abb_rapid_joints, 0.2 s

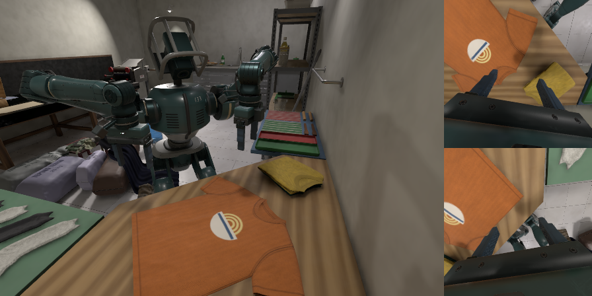R joints 141 51 -124 110 -60 88 -96, 401 -244 981, 0 0 -100, -58 -82 0, 84. L joints 137 17 -126 81 -44 83 -101, 484 102 1018, 0 0 -100, -54 84 0, 83. Torso joints 261. Base. Camera 1012 -235 1300, -81 38 -44, 42 91 -1
T_ROB_R: MoveAbsJ [140.6,51.0,-124.2,110.1,-59.8,87.8,-95.7], vmax, fine, tool0;
T_ROB_R: g_MoveTo 83.7;
T_ROB_L: MoveAbsJ [136.6,17.4,-126.3,80.6,-43.5,83.5,-101.4], vmax, fine, tool0;
T_ROB_L: g_MoveTo 83.0;
Set_torso [261.3];
Set_base [0.0,0.0,0.0];

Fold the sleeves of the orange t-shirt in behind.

T_ROB_R: MoveAbsJ [138.7,50.7,-126.1,109.0,-61.6,85.5,-88.3], vmax, fine, tool0;
T_ROB_R: g_MoveTo 78.7;
T_ROB_L: MoveAbsJ [134.4,18.7,-125.7,83.4,-46.4,80.6,-91.0], vmax, fine, tool0;
T_ROB_L: g_MoveTo 77.9;
